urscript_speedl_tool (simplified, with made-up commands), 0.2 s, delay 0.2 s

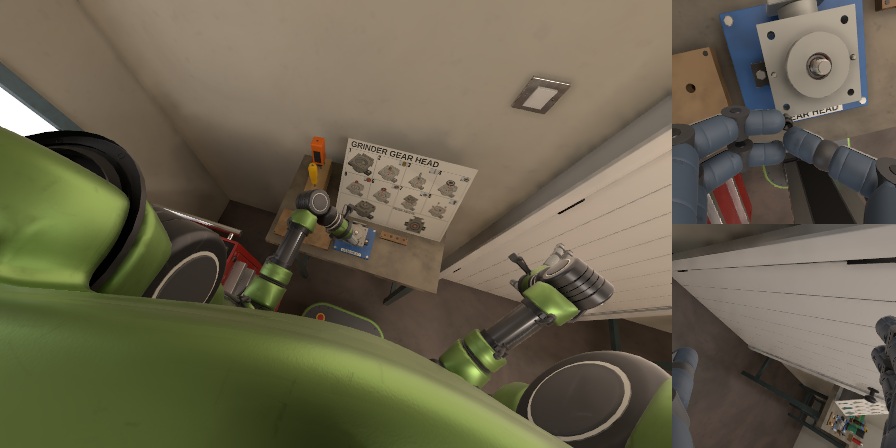R 544 676 172, 59 64 48, 50 -77 41, 126, tips 0 -75 146, 12 74 147, -12 74 147. L 27 834 318, 16 98 8, 81 -8 -58, 0, tips 0 8 130, 12 -8 131, -12 -6 130. Base. Head 20 66. Camera 918, 0 91 41, 100 0 0

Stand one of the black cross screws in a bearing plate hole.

right: speedl(in_tool([0.000, 0.000, 0.000, 0.00, 0.00, 0.00]), a=5)
right: rq_move(0)
right: set_thumb([0.000, 0.000, 0.000])
right: set_index([0.000, 0.000, 0.000])
right: set_middle([0.000, 0.000, 0.000])
left: speedl(in_tool([0.004, 0.001, 0.007, 0.06, -0.11, 0.00]), a=5)
left: rq_move(255)
left: set_thumb([0.000, 0.000, 0.000])
left: set_index([0.000, 0.000, 0.000])
left: set_middle([0.000, 0.000, 0.000])
set_base([0.000, 0.000, 0.00])
set_head([0.00, 0.00])
